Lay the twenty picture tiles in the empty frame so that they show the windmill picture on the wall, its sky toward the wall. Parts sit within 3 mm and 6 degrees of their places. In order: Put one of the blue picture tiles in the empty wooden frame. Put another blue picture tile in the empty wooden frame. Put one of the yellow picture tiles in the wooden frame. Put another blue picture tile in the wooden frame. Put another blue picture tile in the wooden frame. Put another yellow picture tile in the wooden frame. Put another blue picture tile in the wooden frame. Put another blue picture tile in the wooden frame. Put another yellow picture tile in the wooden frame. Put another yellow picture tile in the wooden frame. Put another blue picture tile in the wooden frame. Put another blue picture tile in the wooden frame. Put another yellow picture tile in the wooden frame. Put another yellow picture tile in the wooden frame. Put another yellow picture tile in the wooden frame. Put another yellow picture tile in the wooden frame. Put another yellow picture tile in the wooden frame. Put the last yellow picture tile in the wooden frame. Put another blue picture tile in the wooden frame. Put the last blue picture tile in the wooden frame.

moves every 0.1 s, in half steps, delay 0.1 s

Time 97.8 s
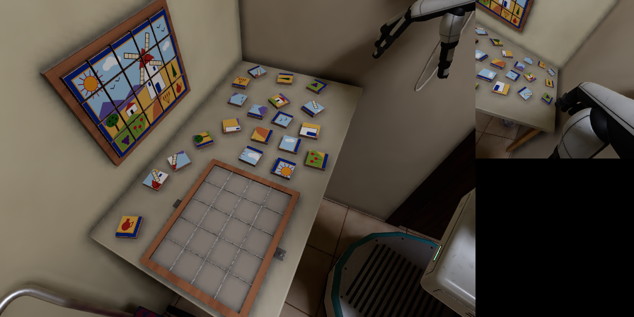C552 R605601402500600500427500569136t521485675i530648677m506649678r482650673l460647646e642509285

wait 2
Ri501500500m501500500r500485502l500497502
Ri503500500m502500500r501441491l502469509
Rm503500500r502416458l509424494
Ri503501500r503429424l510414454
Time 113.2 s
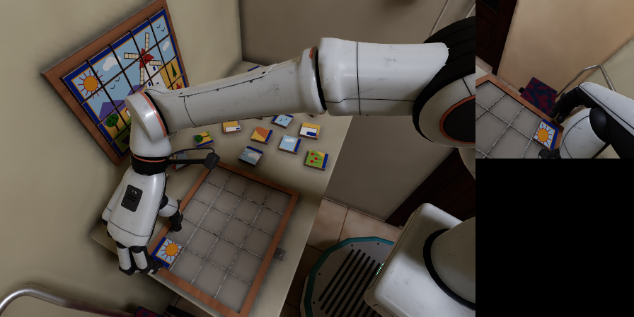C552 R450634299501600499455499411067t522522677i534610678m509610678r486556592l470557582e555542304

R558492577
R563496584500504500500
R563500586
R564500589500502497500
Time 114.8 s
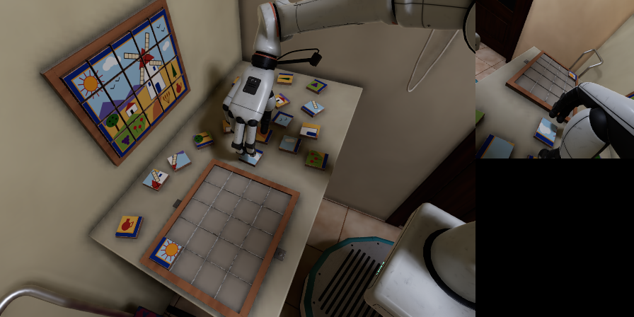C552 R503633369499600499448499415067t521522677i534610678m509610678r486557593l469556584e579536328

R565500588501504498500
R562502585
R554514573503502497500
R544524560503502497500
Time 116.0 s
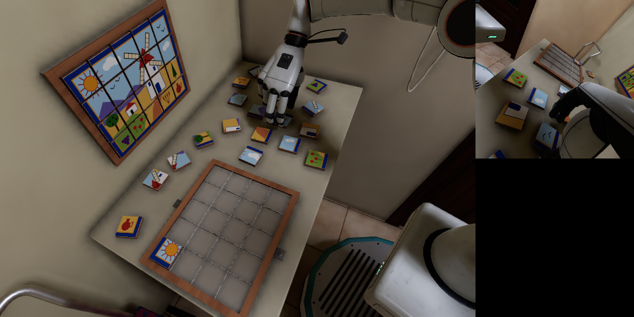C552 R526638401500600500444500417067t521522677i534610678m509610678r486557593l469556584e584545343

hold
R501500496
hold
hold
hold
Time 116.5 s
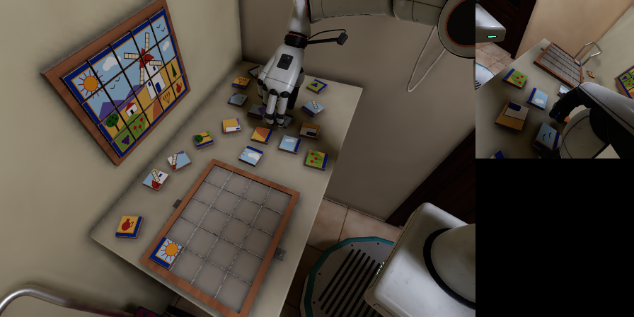C552 R526638400500600500444500417067t521522677i534610678m509610678r486557593l469556584e584545343

R499498504500498500500
R500500510500496500500
R499512507500496500500
R502524501t500503500i500497500m500497500
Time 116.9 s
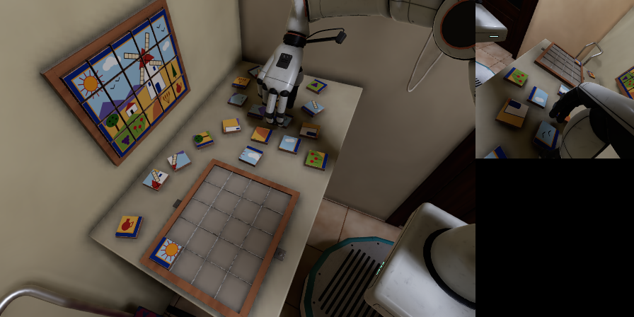C552 R526639402500600500446500416067t521522677i534610678m509610678r486557593l469556584e583546344

R501524498t500509500i500491500m500491500
R501518498t500502500i500499500m500499500
R501508498t500506499i500497499m500498499r500500499l501500499
Rt500512498i499494499m500495499r500500496l501501496
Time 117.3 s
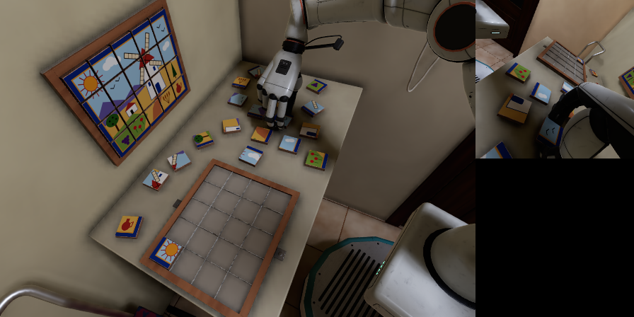C552 R526644402500600500446500416057t522527677i534605678m509606678r486557593l469556584e583548345

Rt501519497i499490499m500490498
Ri499491499r500500496l501501496
Rt501516497i499491498m500492498r500500496l501501497
Rt501516497i499491498r500501496l501501497
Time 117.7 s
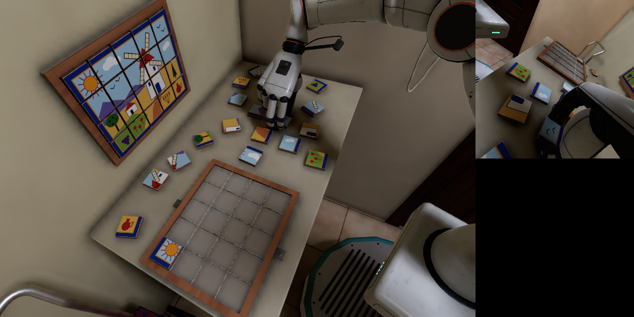C552 R526644402500600500446500416050t521532676i533603678m509603677r486557589l470557580e583548345

Rt501512498i499493499m500494499r500500498l500500498
R501500498t500504500i500498500m500498500r500500501l500500501
R501502498t500499500i500501500m500501500r500500503l500499502
Rt500499500i500502500m500502500
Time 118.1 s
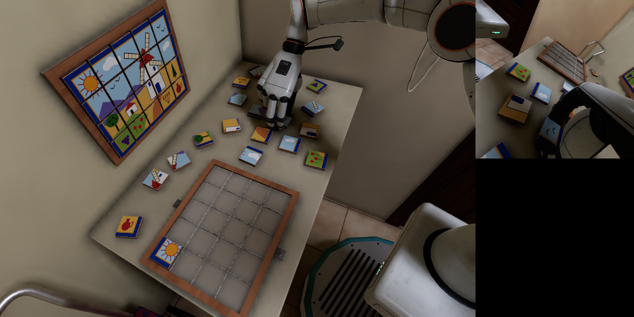C552 R526644402500600500446500416051t521531677i533603678m509603678r486557587l469557578e583548345

R501504498t500503500i500499500m500499500r500500506l501498506
Rt501511498i500495499m499495499r500501502l501499503
Rt501517497i499492499m499491498r500501498l501500498
Rt501519496i499491498m499491497r500500496l501501496
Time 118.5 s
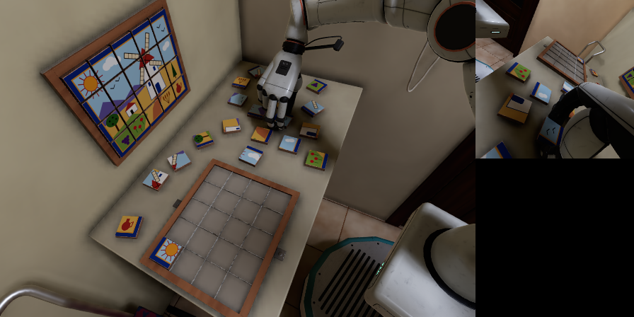C552 R526644402500600500446500416051t521531676i534603678m509603678r486557592l470556583e583548345

Ri499491499m500491498r500500496l501501496
Rr500501496l501501497
Rr500501496l500501497
Rr500501496l500501497
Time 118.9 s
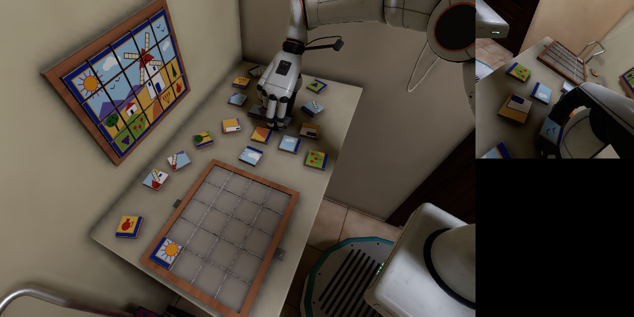C552 R526644402500600500446500416049t521531676i533602678m509602678r486558586l470557578e583548345

Rr499501496l500501497
R501502498
R501494498r499501497l500501497
R501484498
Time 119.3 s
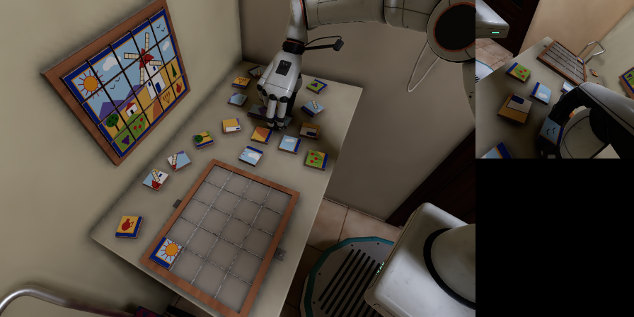C552 R526644402500600500446500416049t521531676i533602678m509602678r486558582l470558574e583548345

R501472498r500502498
R500464497
R493466489
R483472480
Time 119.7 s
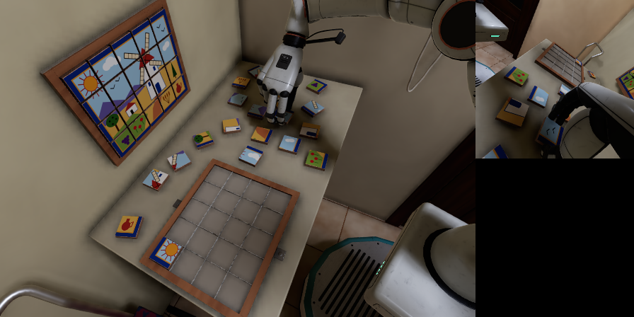C552 R525638401500600500446500416049t521532676i533602678m509603678r486560580l469559572e583546344

R471474466500498500500
R460476451
R447484438500498500500
R438492431500498500500
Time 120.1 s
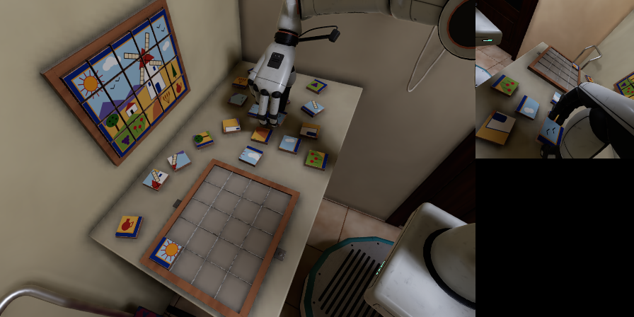C552 R518633393500600500447500415049t521532676i533602678m509603678r486560579l469559572e582543339

R438498428500498500500
R438498428499498502500
R438498428499498502500
R436496426499496502500
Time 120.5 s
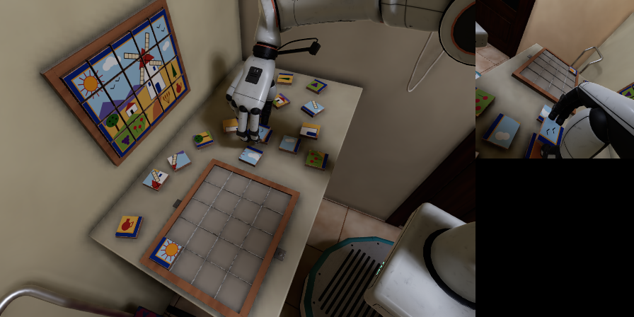C552 R505633380501600500449501414049t521532676i533602678m509603678r486560579l469559572e577540333

R436498426
R438498428500498503500
R438498428500498503500
R441498430
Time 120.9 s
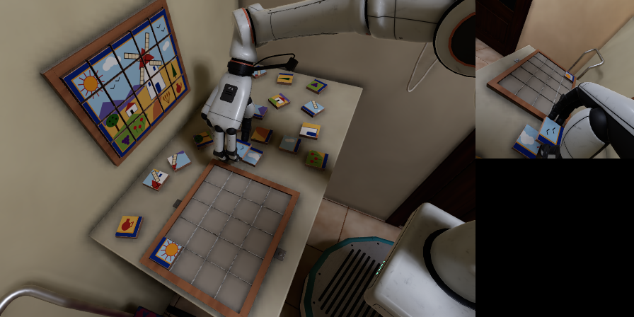C552 R488633362501600500451501413049t521532676i533602678m509603678r486560579l469559572e572539326

R447504438499498502500
R457508449
R470510464
R484506479499500504500
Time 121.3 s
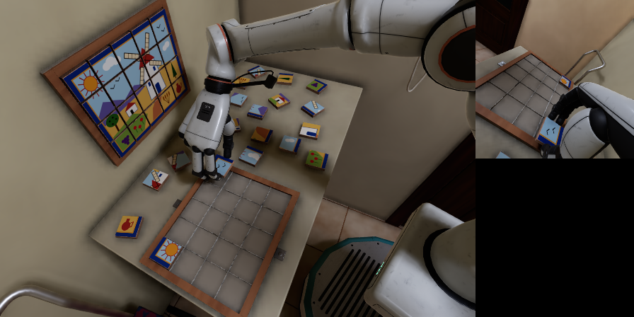C552 R478634351502600500452501412049t521532676i533602678m509603678r486560579l469559572e566540322

R495502491
hold
R502498501
hold
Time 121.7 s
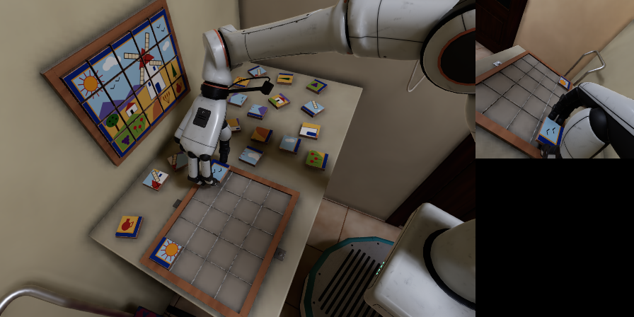C552 R475635348500600500452500412049t521532676i533602678m509603678r486560579l469559572e565541321

hold
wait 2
R504496501
hold
hold
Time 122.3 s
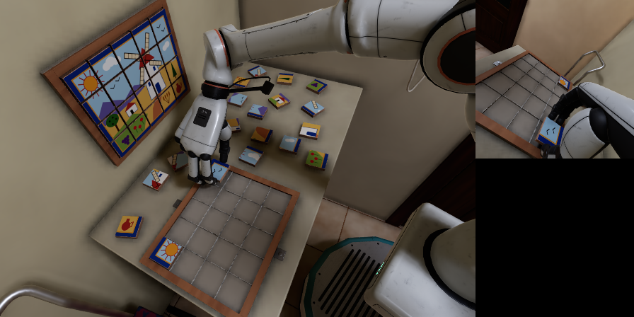C552 R475635348500600500452500412049t521532676i533602678m509603678r486560579l469559572e566541321

hold
R501510498507498495500
R501522496512498492500t501513498i499493499m500494498
R501524493511498493500t500504500i500498500m500498500
R501516496507500498500t500499500i500501500m500501500
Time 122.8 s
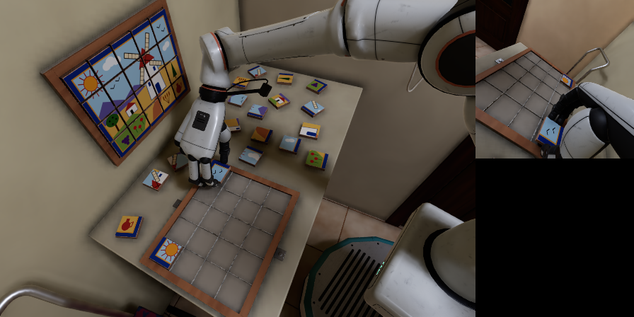C552 R475638348503600504453505412050t521531676i533602678m509603678r486560579l469559572e564541320

Rt500499500i500502500
Rt500499500i500502500m500502500
R504498501500500500500t500497500i500503500m500503500r500500501l500500501
Rr500498503l500499502
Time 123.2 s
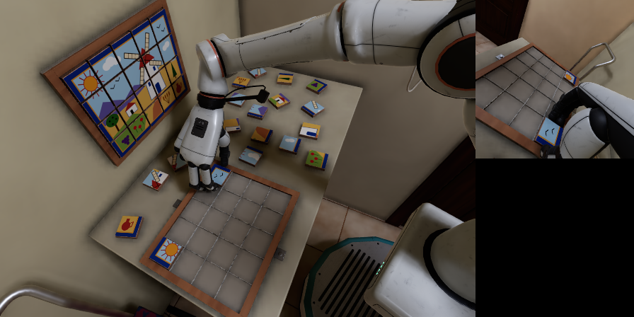C552 R475640348505600507453509412053t521530677i533604678m509604678r486560579l469559572e564541320

Rt500497500r500497509l501497508
Rr500499507l501498505
R503494500t501498500i500502500m500502500r500499505l501497505
R503478500496500502500t501496500i500504500m500504500r500500503l501498504
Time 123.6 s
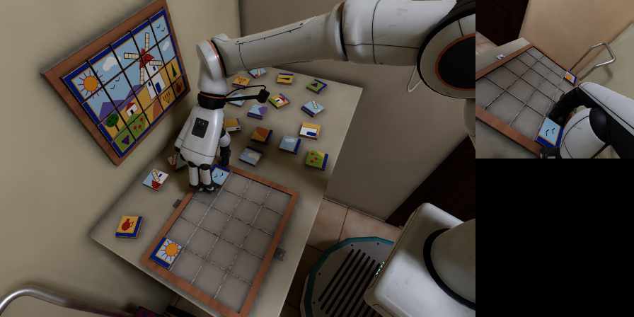C552 R475640348505600507453509412058t521527677i534606678m509606678r486558587l469556578e564541320

R505464504492500504500r500500503
R510468516491504505500t500497500r500500503
R519478531491510508500r500500503l500501502
R529486550495518506500r500500503
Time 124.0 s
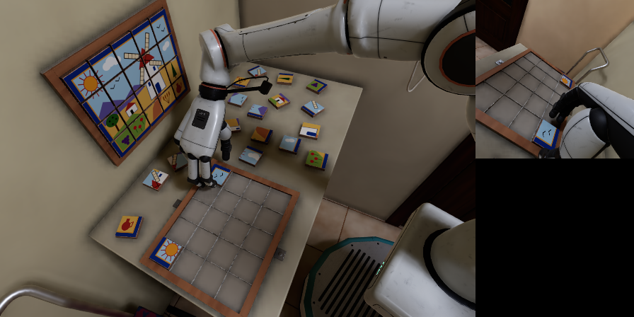C552 R476635349502600503452504412066t521523677i534610678m509610678r486557591l470554582e566540321

R536490566499524504500l500501502
R544494578502528504500
R548498586503530505500
R549498588503532505500
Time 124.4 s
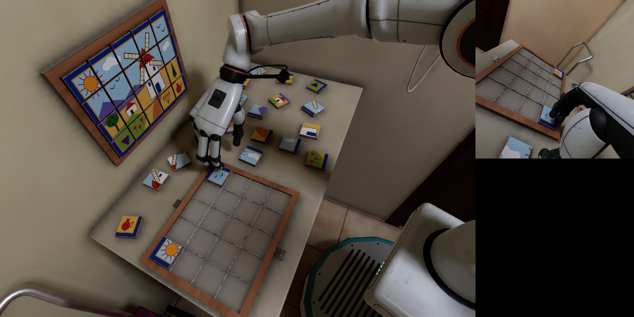C552 R483633362498600501438500422066t521523677i534610678m509610678r486557593l470556584e573538324

R548498589505532504500
R548498589506532505500
R548500586506532505500
R548500586506532502500
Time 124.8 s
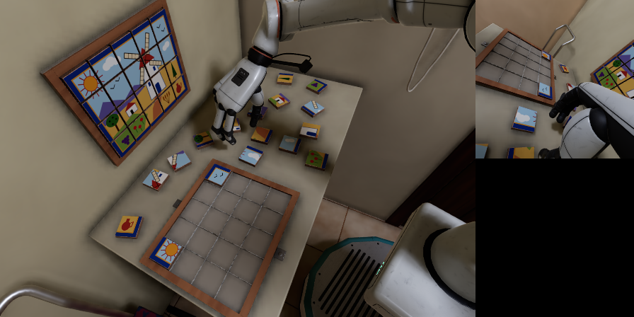C552 R494633382495600504420498439066t521523677i534610678m509610678r486557594l470556585e580535327

R548498586506532502500
R548498586507530504500
R547498588507532504500
R547498588509532502500
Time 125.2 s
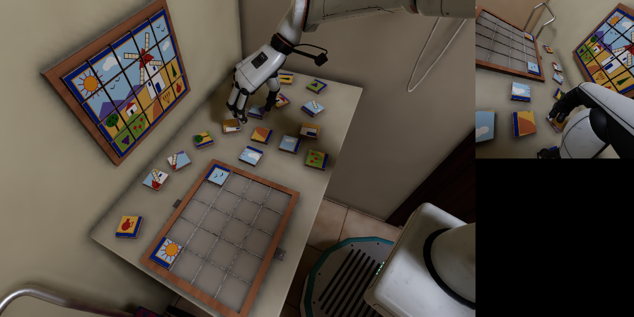C552 R504633401494599508408498460066t521523677i534610678m509610678r486557594l470556585e586535331

R547500588509532502500
R545498587509532502500
R545498587507532501500
R544498585507532501500
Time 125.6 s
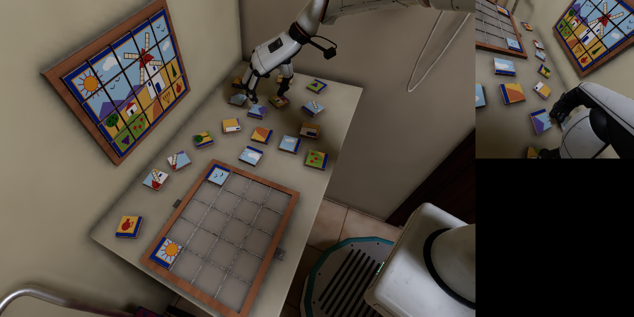C552 R515633421495599514401497484066t521523677i534610678m509610678r486557594l470556585e591536334

R545500587509532502500
R545498587510532500500
R544500585508532499500
R537510575507526501500
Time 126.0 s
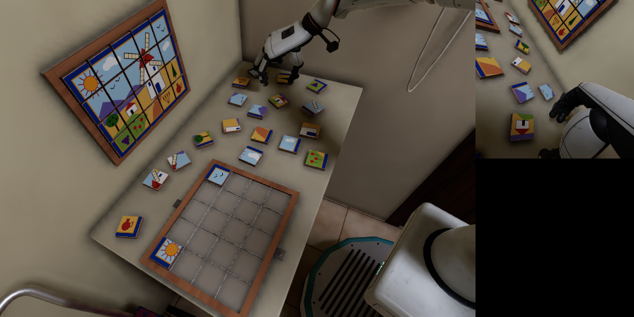C552 R526633440499598518400497509066t521523677i534610678m509610678r486557594l470556585e593538339

R530520558507520501500
R521522538507514498500
R511514522506510499500
R502506510
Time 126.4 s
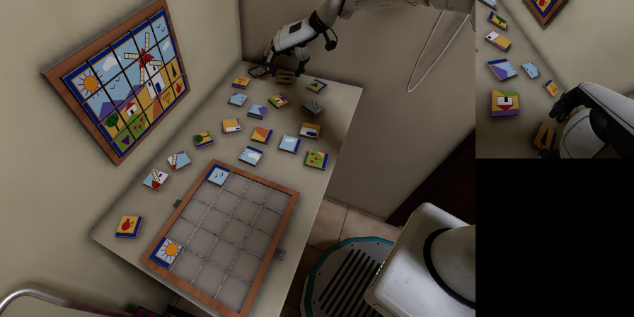C552 R533637454502598521403497525066t521523677i534610678m509610678r486557594l470556585e594542344

hold
hold
hold
hold
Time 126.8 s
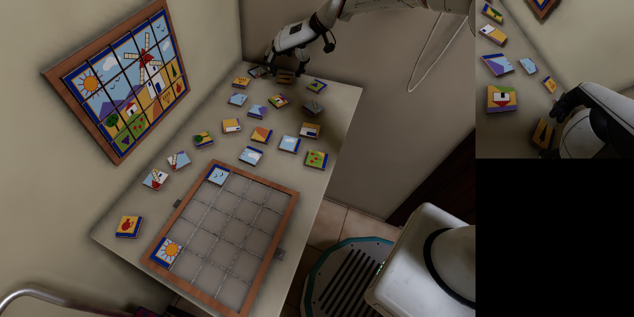C552 R534638455502597522404496527066t521523677i534610678m509610678r486557594l470556585e594542344

hold
R498498496
hold
hold
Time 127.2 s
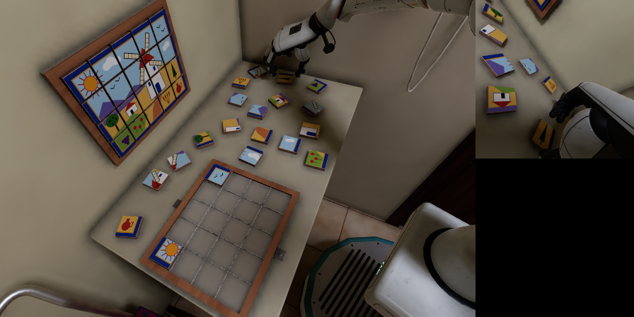C552 R533638455502597523404496526066t521523677i534610678m509610678r486557594l470556585e594542344

hold
R501512496500498500500
R503526497t500503500i500497500m500497500
R503528497500498500500t500505500i500495500m500495500
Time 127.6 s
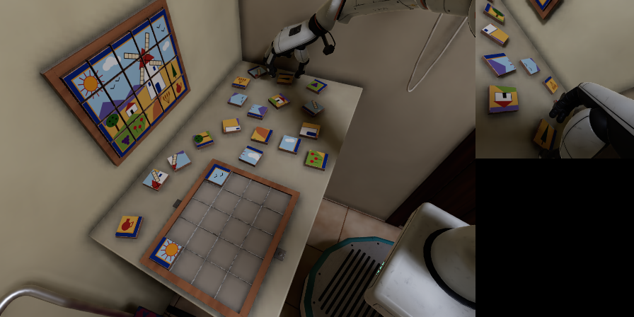C552 R533639455502597523403496526066t521523677i534610678m509610678r486557594l470556585e594542344

R503518497t500505500i500495500m500495500
Rt500505500i500495500m500495500
R501502498t500504500
Rm500498499
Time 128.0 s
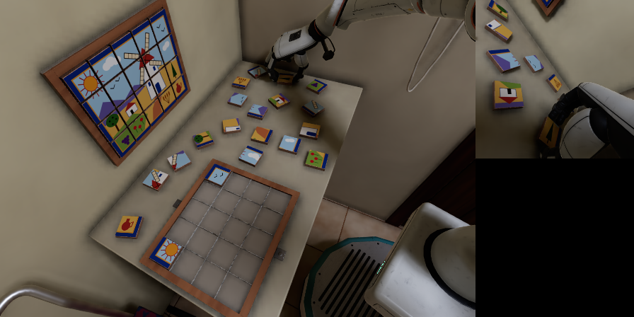C552 R534643455502597523403496525055t521528677i534604678m509604678r486557594l470556585e594543345

Rt501510499i500494499m500495499r500500497l501500497
Rt501515497i499491498m500493498r500500496l501501496
R500502497r500500496
R494502485t501510498i499493499m500496499r500500496l501501496
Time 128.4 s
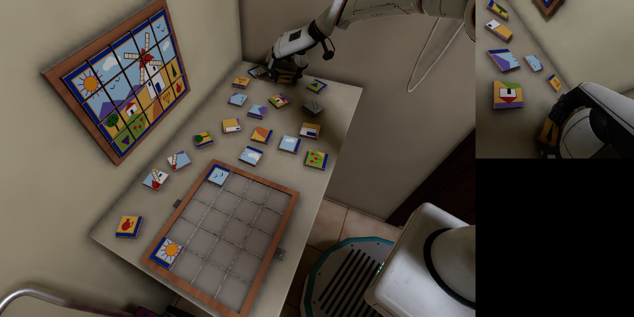C552 R533643455502597523403496525049t521531676i534602678m509600677r486557591l470556582e594543345

R486502470t501506499i500494499m500498500r500500496
R477500452t501505500i500496500r500500496l500501497
R472500443t501503500i500497500m500499500
R475502448t501502500i500499500m500499500r500500501l500500501
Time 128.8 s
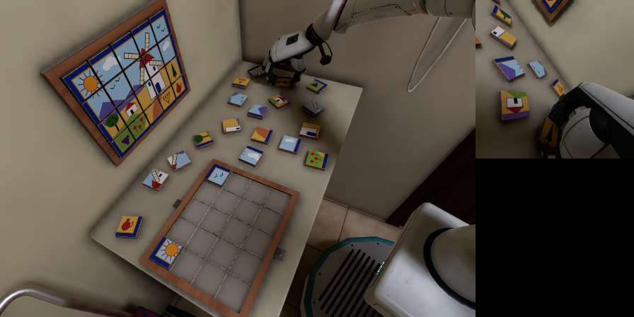C552 R530643448502597523403496525049t520530676i534602678m509600677r486557586l470557578e593541342

R482502462t500501500i500501500m500501500r500500502
R493502481490500500500t500500499i500502500m500502500r500500502
R499502494482498500500t500499500i500503500m500503500
R502502504479498501500t501498500i500503500m500503500
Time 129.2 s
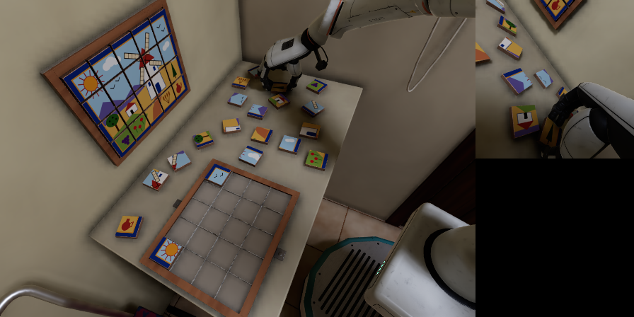C552 R526643442502598519403497525051t520530676i534603678m509601677r486557588l470557579e592538338

R502502504479500501500t501495500i500506500m500506500r500500501l500499501
R503502503479500501500i500506500m500507500r500500503l500500502
R503502503480500502500t501504500i500498500m500499501r499500506l500499506
hold
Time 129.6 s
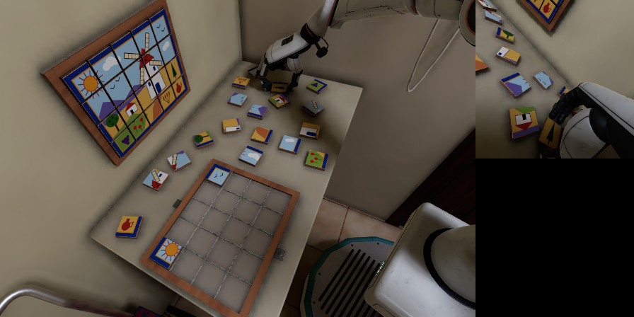C552 R526644442501600506403499525060t521525676i533607678m509607677r487557589l470556580e592543344

R500502500496500499500
Rt500505500i500495500m500495500
Rt500499500m500500499
Rt500503500i500499500m500498500
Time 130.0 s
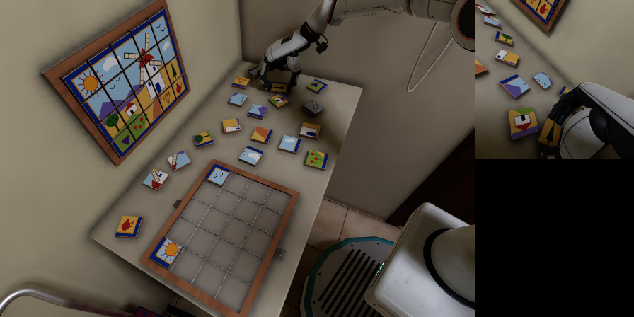C552 R526644442500600500403500525052t521529677i533603678m509603678r486557594l469556585e591546347

Rt501510498i500497499m500496498r500500497l501500497
Rt501517497i499494499m500492498r500500496
Rt501518497i499492499m500492498r500500496l501501496
Rt501517497m499491498r500500496l501501496
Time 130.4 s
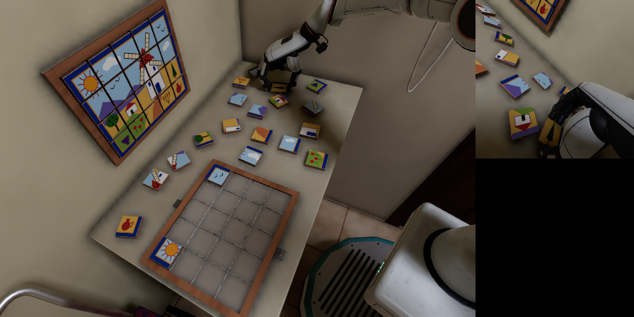C552 R526644442500600500403500525050t522531676i533602678m509603678r486557591l470556582e591546347

R501494498t501517497i499491499r500500496
R501484498r500501496l501501497
R501470498r500501496l500501497
R501462496
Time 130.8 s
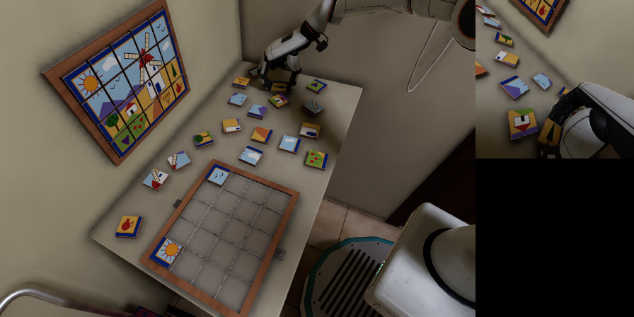C552 R526643442500600500403500525049t521531677i533602678m509602678r486557587l470557578e591545347

R499464486r500501496l500501497
R495470472500502500500
R489474447500504500500i500492498r500501496l500501497
R486478426500504500500
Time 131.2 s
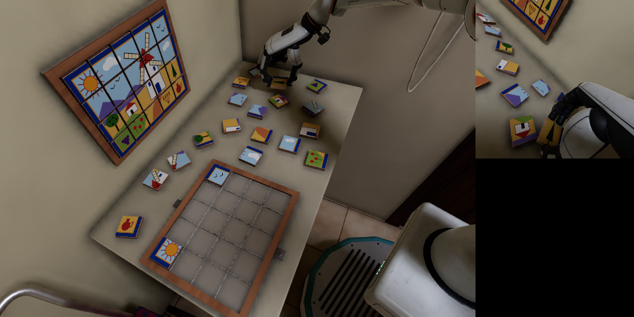C552 R525635438500600500403500526049t521531677i533602678m509602678r486559582l469559574e592542343

R482486409500506500500r499502498l500501498
R481496401500506500500
R480498395500506500500
R480498395498506499500
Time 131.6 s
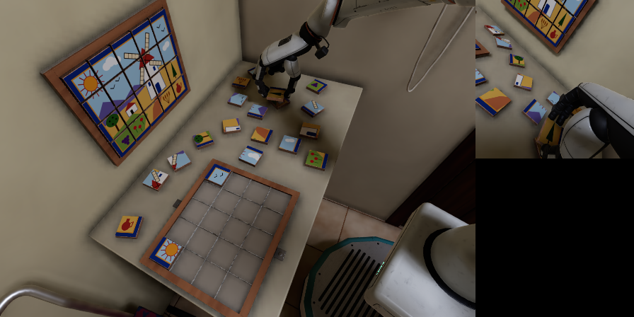C552 R521634418500600501405500530049t521531677i534602678m509602678r485560580l469560572e594531328

R479498394498506499500
R479498397497506500500
R479496397497506500500
R480498395500506500500
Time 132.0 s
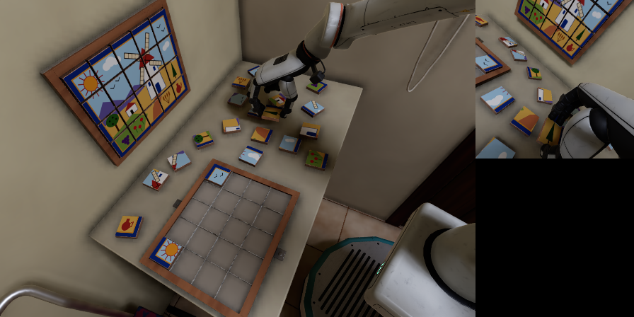C552 R515634395500600500406500535049t521531677i534602678m509602678r485560580l469560572e597524312

R481498398500506500500
R480498395497504500500
R481498401497504500500
R481498407497506500500
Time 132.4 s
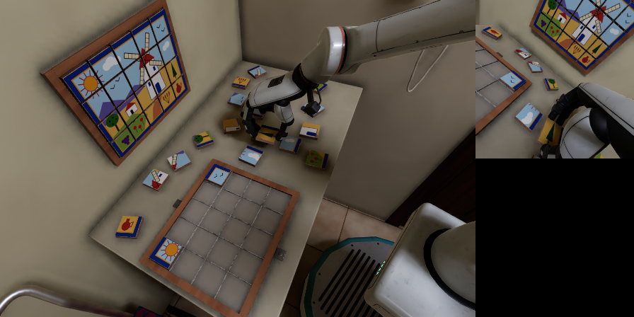C552 R510634373500600500408500540049t521531677i534602678m509602678r485560580l469560572e602520299

R484498416
R486498426500504500500
R486498432
R487498437497504500500
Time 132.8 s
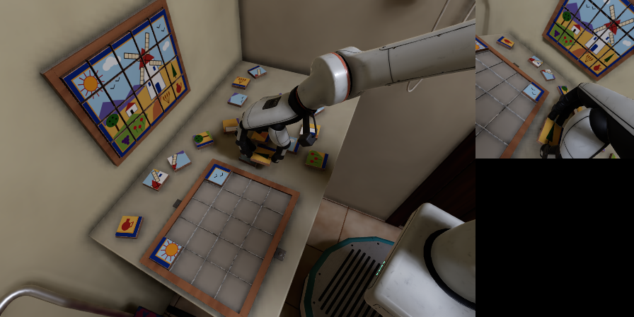C552 R506634355500600501410500543049t521531677i534602678m509602678r485560580l469560572e608519291

R489498444
R489498447499502502500
R491502448499504502500
R491504451
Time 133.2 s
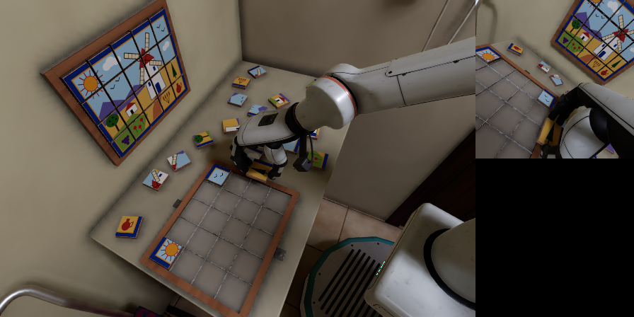C552 R503634343500600501411500545049t521531677i534602678m509602678r485560580l469560572e612519287

R492508457497502500500
R492510465
R496506476
R499504486
